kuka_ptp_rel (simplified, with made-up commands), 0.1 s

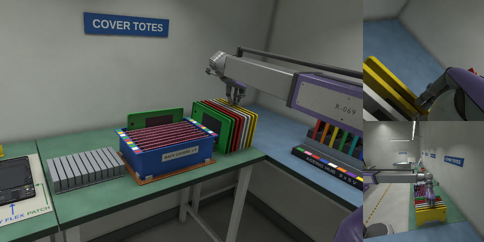R joints 11 89 312 -41 -88 79, 820 -271 188, -12 -7 -99, -1 -100 7, 10, tips 15 36 122, 23 60 122, 7 60 123, -8 31 78, -18 33 70. Torso joints 691. Base. Camera 50 597 539, 74 -55 -38, -57 -82 9

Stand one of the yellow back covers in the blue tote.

PTP_REL {A1 0.06, A2 -0.22, A3 -0.7, A4 0.00, A5 0.20, A6 0.11}
GRIP(9.6)
